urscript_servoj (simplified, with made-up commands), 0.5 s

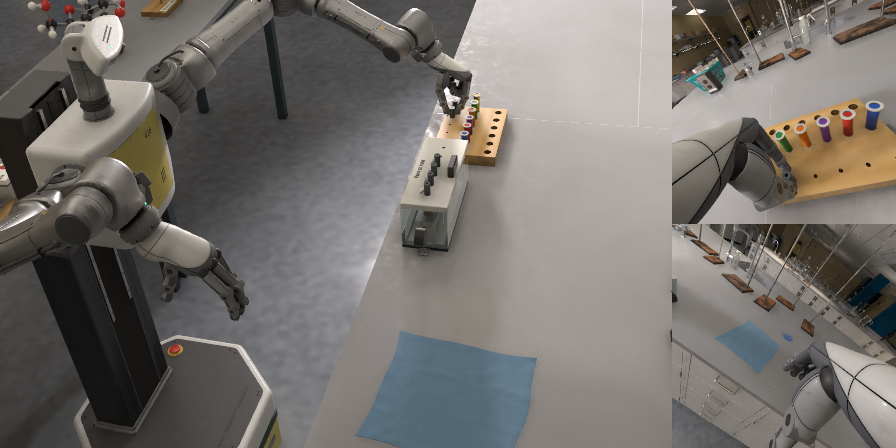R joints 99 107 -72 90 -76 79 -172, 520 -498 303, 0 0 -100, 100 0 0, 104, tips 9 -10 133, 25 112 135, 7 113 135, -11 113 131. L joints 100 82 -115 86 98 -37 43, 720 530 52, -3 -18 -98, -96 -27 8, 5, tips 16 -34 134, 18 -62 136, 7 -49 68, -11 -46 60. Torso joints 642. Base. Camera 1076 -1348 1184, -28 74 -61, 95 28 -9
right: servoj([1.7345, 1.8658, -1.2609, 1.5681, -1.3304, 1.3807, -3.0026])
right: rq_move(0)
right: set_thumb([0.009, -0.010, 0.133])
right: set_index([0.025, 0.112, 0.135])
right: set_middle([0.007, 0.113, 0.135])
right: set_ring([-0.011, 0.113, 0.131])
left: servoj([1.7444, 1.4238, -2.0135, 1.5040, 1.7053, -0.6477, 0.7588])
left: rq_move(242)
left: set_thumb([0.016, -0.034, 0.134])
left: set_index([0.018, -0.062, 0.136])
left: set_middle([0.007, -0.049, 0.068])
left: set_ring([-0.011, -0.046, 0.060])
set_torso([0.642])
set_base([0.000, 0.000, 0.0000])

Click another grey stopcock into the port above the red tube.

right: servoj([1.7349, 1.8670, -1.2607, 1.5689, -1.3300, 1.3808, -3.0027])
left: servoj([1.7871, 1.4384, -2.0031, 1.4968, 1.7081, -0.7033, 0.7206])
left: rq_move(222)
left: set_thumb([0.015, -0.029, 0.134])
left: set_index([0.017, -0.071, 0.136])
left: set_middle([0.007, -0.046, 0.076])
left: set_ring([-0.011, -0.043, 0.070])
set_base([0.000, 0.000, -0.0001])
